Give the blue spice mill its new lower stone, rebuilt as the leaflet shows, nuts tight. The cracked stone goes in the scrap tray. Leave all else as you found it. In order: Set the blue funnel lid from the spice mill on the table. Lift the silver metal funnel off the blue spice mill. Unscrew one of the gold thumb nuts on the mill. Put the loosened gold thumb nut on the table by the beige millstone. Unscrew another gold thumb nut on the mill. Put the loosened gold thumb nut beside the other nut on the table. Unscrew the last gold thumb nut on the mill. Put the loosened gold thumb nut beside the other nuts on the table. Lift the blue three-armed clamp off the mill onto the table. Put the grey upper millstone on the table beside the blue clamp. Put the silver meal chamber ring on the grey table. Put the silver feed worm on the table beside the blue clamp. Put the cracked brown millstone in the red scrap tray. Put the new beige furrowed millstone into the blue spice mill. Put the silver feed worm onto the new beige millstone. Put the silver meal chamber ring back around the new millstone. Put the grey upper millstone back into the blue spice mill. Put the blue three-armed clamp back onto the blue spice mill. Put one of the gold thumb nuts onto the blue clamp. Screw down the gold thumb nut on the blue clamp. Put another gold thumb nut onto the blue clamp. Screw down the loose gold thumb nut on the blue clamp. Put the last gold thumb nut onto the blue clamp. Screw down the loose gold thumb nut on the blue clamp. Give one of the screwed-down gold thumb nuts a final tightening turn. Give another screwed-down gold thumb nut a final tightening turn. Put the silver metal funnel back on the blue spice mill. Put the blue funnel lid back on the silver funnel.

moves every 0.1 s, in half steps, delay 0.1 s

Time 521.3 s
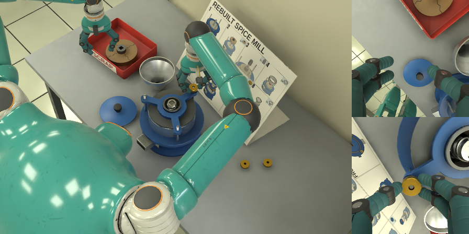C555 R514797492500600500400500493021t500480645i512519646m488519646e540739422 L439789526500600500600500508049t500534645i512468647m488468646e369713504

R498500500500614500500
R498500500500614500500m500491497
R498500502500612500500
R498500502500612500500e498492500
R498500502500614498500
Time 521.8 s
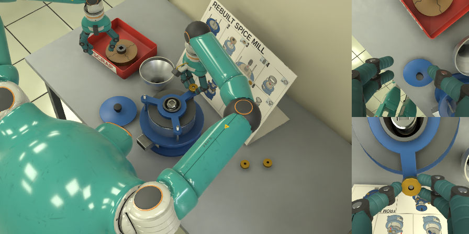C555 R514797492500600500447500585021t500480645i512518646m488518646e540739422 L439789526500600500600500508049t500534645i512468647m488468646e369713504

R498500502500612498500
R500500502500612500500
R500500502500612500500e498494500
R500500502500612500500
R500500502500612500500
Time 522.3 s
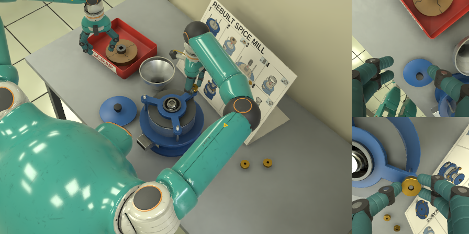C555 R514797492500600500539500592021t500480645i512518646m488518646e539738422 L439789526500600500600500508049t500534645i512468647m488468646e369713504

R500500502500612500500
R500500502500614500500e498492502
R500500502500612500500
R500500502500612500500
R502500502498614500500
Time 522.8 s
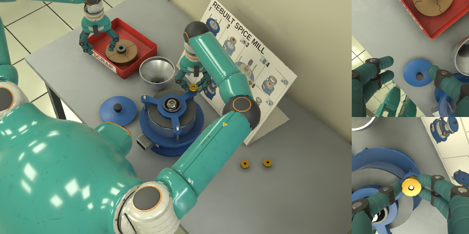C555 R513797492500600500600500499021t500480645i512518646m488519646e539737422 L439789526500600500600500508049t500534645i512468647m488468646e369713503

R502500502498612500500e497492504
R500500502500604498500
R500500502500566498500
R502500502500524500500t500512496i500492498m500493498
Rt500510497i500494498m500494499
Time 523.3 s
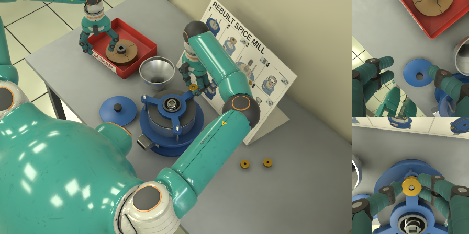C555 R514797493500600500567500426021t500481645i512518647m488519646e539736422 L439789526500600500600500508049t500534645i512468647m488468646e369713504

R500500500t500511496i500492497m500493498
Rt500512496i500491497m500491498
R502500500500498500500t500510497i500492498m500493498
R502500500500496500500t500503499i500497499m500498499
R502500500500492500500t500499500i500501500m500501500
R500500500500482500500t500498500i500502500m500503500
